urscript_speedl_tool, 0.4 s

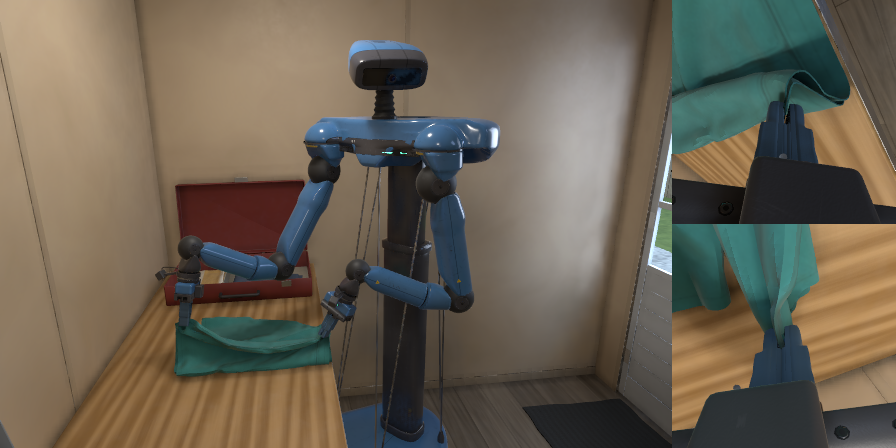R -469 634 1200, -12 97 -21, 6 -21 -98, 3. L -50 695 1226, -48 88 -6, 72 35 -59, 3. Base. Camera 785, -1 27 96, 100 2 0

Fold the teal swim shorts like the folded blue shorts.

speedl(in_tool([0.000, 0.000, 0.000, 0.00, 0.00, 0.00]), a=5) # right
rq_move(255) # right
speedl(in_tool([0.000, 0.000, 0.000, 0.00, 0.00, 0.00]), a=5) # left
rq_move(254) # left
set_base([-0.152, -0.145, -0.004])
